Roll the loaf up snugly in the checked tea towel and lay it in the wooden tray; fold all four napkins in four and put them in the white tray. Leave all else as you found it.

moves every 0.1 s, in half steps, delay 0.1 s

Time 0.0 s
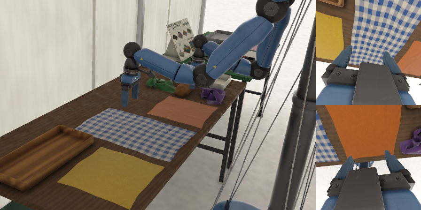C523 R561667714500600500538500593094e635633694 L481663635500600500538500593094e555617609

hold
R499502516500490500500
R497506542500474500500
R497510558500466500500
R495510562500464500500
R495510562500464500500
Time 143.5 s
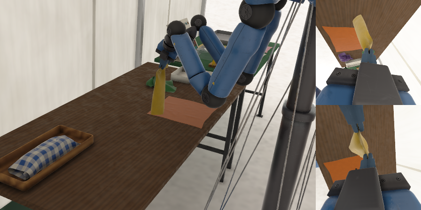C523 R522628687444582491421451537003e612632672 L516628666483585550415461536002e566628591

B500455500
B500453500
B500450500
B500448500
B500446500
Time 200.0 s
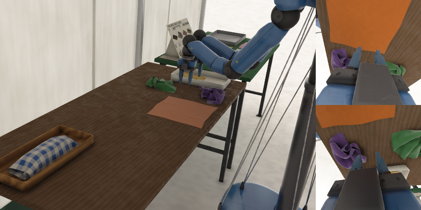C523 R568671778500600500407500538042e640636753 L551671742500600500407500537042e601628682

R502454499e498458501 L502454499e498458501
R500464500e502460499 L500464500e500460500
R500482500e502472499 L500480500e500472500
R500496500
hold
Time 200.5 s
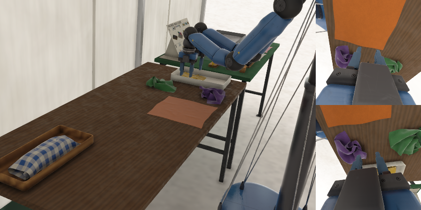C523 R568664778501600500407501538042e640628753 L551664742500600500407500537042e601620682

hold
hold
R499500496 L497500492
R497508477 L487508457
R497520457500502500497 L477520422500502500500
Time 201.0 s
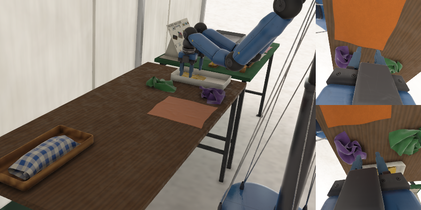C523 R568665776500600500407500538042e641629752 L550664738500600500407500537042e602622679

R495526448 L473528407500504500500
R494528449500502500500 L473528407500504500497
R494530454 L477530414
R497532460500502500500 L480534425500502500500
R497534464 L483536432
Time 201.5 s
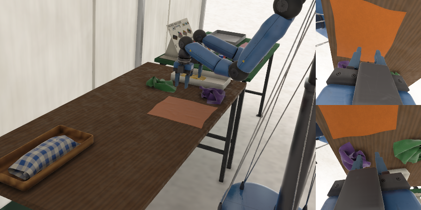C523 R567673763501600500408501540039e643630747 L543673714500600501408500539039e605628665

R497536467498502501500 L485536435498502501500
R498538468498502501500 L486536443498504501500
R499540473501502502500 L488538449
R499540476501502502500 L492542453
R498542478 L494544459
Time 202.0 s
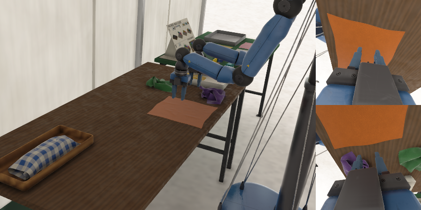C523 R566684755500600500409500541039e645631744 L539684699500600500409500541039e608631658

R500546480 L496548465
R502550483 L495550468
R502552486 L496552472
R501550489 L501550479
R501532494 L503532488
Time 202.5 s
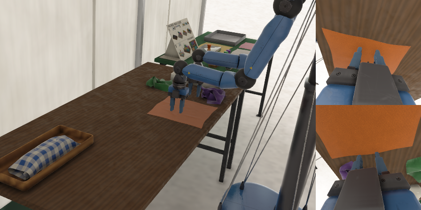C523 R566698750500600500409500541039e646631743 L539698690500600500409500541039e610633654

hold
hold
hold
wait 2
L498500501
hold
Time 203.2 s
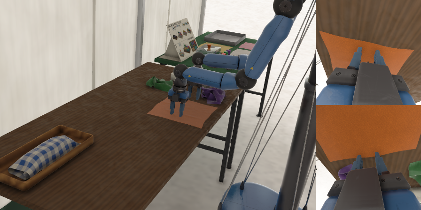C523 R566699750500600500409500541039e646631743 L539699690500600500409500541039e610633654

L498498501
hold
hold
hold
R499520498 L502520499
R499538498499500498500 L503538498
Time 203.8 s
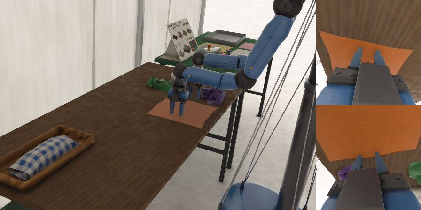C523 R566701750500600500409500541039e645631743 L539701690500600500409500541039e609632654

R500530500 L502532499
R500514500 L500514500
R500508500 L500506500
R502506499 L502506499
R503504500500500500497 L502504499500500500497
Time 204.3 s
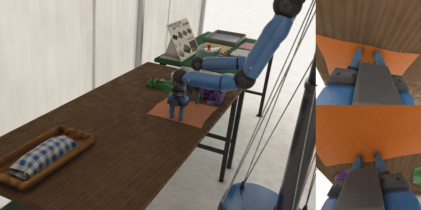C523 R566706750500600500409500541039e644631743 L539706690500600500409500541039e609632654

L500504500499500498496
R500504500500500500490 L500504500499500498490
hold
hold
hold
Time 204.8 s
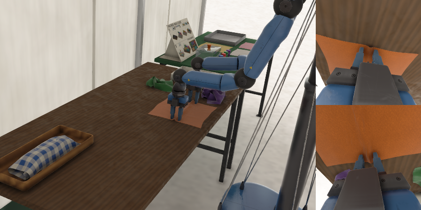C523 R566706750500600500409500541029e644631743 L539706690500600500409500541029e609632655

R502504499500500500490 L500504500500500500490
R500504500500500500490 L500504500500500500490
R500504500500500500503 L500504500500500500503
hold
R501504502499500498493 L500504500500500500494
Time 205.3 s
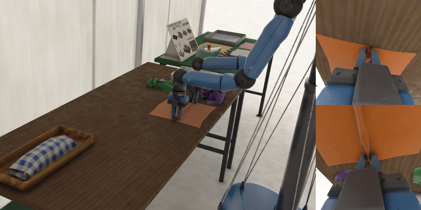C523 R566706750500600500409500541019e644631743 L539706690500600500409500541022e609632655

L502504499500500500490
R500504500500500500500 L502504499502500499490
R500504500500500500490 L502504499500500497490
R500504500500500500490
L500506500
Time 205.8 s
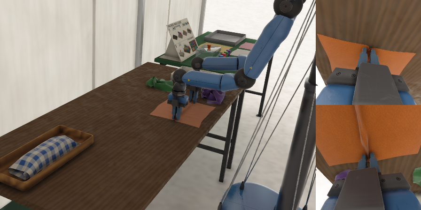C523 R566706750500600500409500541013e644631743 L539706690500600500409500541013e609632655

R503504500500500500495 L500506500500500500495
hold
hold
R500504500
R500504500499500498495
